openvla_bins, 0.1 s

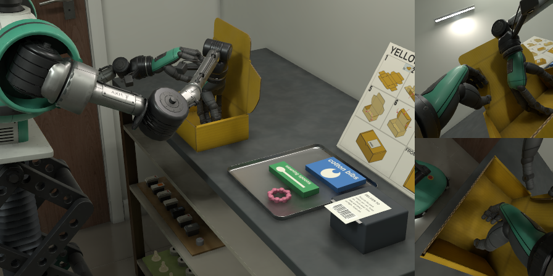R 12 -38 1910, 20 97 11, -38 -2 92, 56, tips 15 11 125, 21 81 126, 4 83 126, -12 82 122, -28 85 109. L -24 -182 1977, 87 47 18, -50 76 42, 27, tips 15 -26 125, 22 -69 126, 4 -67 125, -12 -68 122, -27 -70 109. Base. Camera 1679, -3 -89 -45

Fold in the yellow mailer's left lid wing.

128 128 128 128 128 128 184 128 128 128 128 128 128 128 128 128 128 128 128 128 128 128 119 126 132 131 139 141 71 128 128 128 127 129 128 128 128 128 128 128 128 128 128 128 128 128 128
